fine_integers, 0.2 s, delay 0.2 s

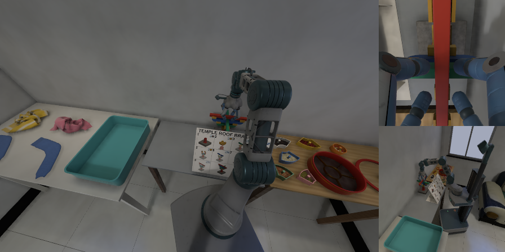R 540 -270 973, 0 -1 -100, 33 -94 1, 50, tips 0 -34 157, 34 0 157, 0 34 157, -34 0 157. Base. Head -15 48. Camera 16 142 1552, 65 -17 -74, -26 -97 0
54025,-26982,97304,30912,5229,-29,4966,0,-3432,15705,3434,0,15725,0,3434,15719,-3393,0,15730,0,0,0,-2631,8365

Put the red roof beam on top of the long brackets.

51871,-25702,103097,30907,5226,-17,5007,0,-3422,15693,3501,0,15721,0,3470,15742,-3452,0,15724,13,-1,3,-2623,8366
